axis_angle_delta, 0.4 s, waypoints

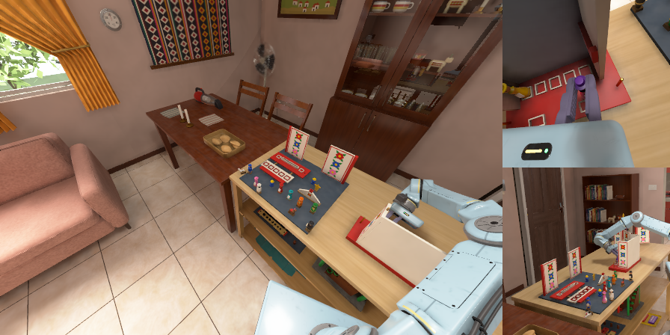R 525 -150 105, -69 52 -50, 60 80 1, 13. Base. Head 22 43. Camera 17 216 718, 68 27 -69, 37 -93 0

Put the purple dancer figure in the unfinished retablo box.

position: -1.7 0.4 -1.0; rotation: 0.40 0.58 -0.71 8.7; gripper: 0.0
base: 0.0 0.0 0.0
